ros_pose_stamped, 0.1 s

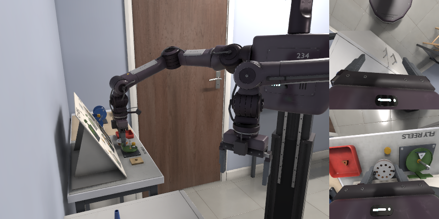R 306 -678 20, 0 1 -100, 57 82 0, 56. L 442 -45 115, 0 0 -100, 0 100 0, 110. Base. Camera 1081 155 486, -77 -57 -27, -59 81 -2
right_pose: {position: {x: 0.3062, y: -0.6778, z: 0.0197}, orientation: {x: -0.297, y: -0.955, z: -0.002, w: 0.003}}
right_gripper: {position: 0.0560}
left_pose: {position: {x: 0.4416, y: -0.0450, z: 0.1149}, orientation: {x: 0.000, y: -1.000, z: -0.001, w: 0.001}}
left_gripper: {position: 0.1100}
base: {forward: 0.0000, left: 0.0000, turn_left: 0.000}

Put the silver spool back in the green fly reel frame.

right_pose: {position: {x: 0.3059, y: -0.6777, z: 0.0215}, orientation: {x: -0.297, y: -0.955, z: -0.002, w: 0.003}}
right_gripper: {position: 0.0461}
left_pose: {position: {x: 0.4416, y: -0.0449, z: 0.1149}, orientation: {x: 0.000, y: -1.000, z: -0.001, w: 0.001}}
